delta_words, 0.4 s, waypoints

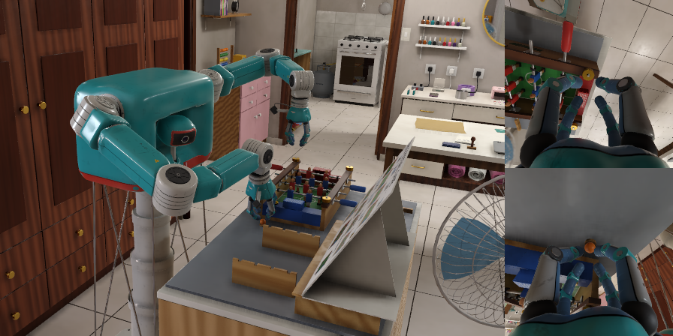R 57 626 1389, 13 95 29, -62 -15 77, 26, tips 0 -20 123, 20 0 123, 0 20 123, -20 0 123. L 178 508 1747, 0 100 1, -60 -1 80, 31, tips 0 22 123, 22 0 123, 0 -23 123, -22 0 123. Base. Camera 675, 1 33 94, 100 -4 0

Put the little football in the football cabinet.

R down 24 away 1 close 5t500504500i495500500m500496500r505500500 L right 0 open 1t500500499i500500500m500500500r499500500 B500500500
